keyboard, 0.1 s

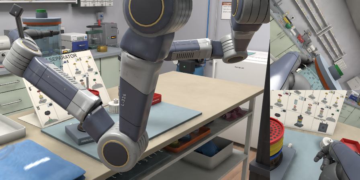R -43 373 1162, -22 97 -10, -43 0 90, 33, tips 15 13 125, 15 79 125, 6 43 75, -10 40 66, -21 39 59. L -282 89 930, 38 -12 92, 92 0 -39, 94, tips 13 7 124, 20 -101 125, 4 -102 126, -13 -102 122, -28 -103 103. Base. Camera 515, 0 28 96, 100 0 0

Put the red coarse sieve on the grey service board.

R> a9 r13 s3 k1 e1 j3 x2 thumb 0 8 0 index 0 -8 0 L> x15 thumb 2 1 0
